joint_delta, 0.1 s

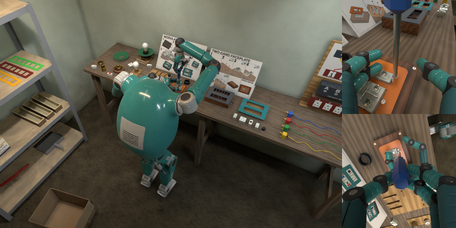R joints 115 33 -67 89 101 -98 -82, 442 40 1045, 0 1 -100, -97 26 0, 12, tips 0 -14 146, 12 19 146, -12 12 146. L joints 27 38 -22 123 67 -45 64, 440 28 893, 40 -85 -34, -91 -42 -1, 51, tips 0 35 145, 12 -33 147, -12 -33 147. Torso joints 446. Base. Camera -872 -680 2171, 58 35 -73, 51 -86 0

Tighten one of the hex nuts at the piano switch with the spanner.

R493492516503487482229488t500512495i500487496m500493497 L501500501501500499502501t500500500i500500500m500500500 T499
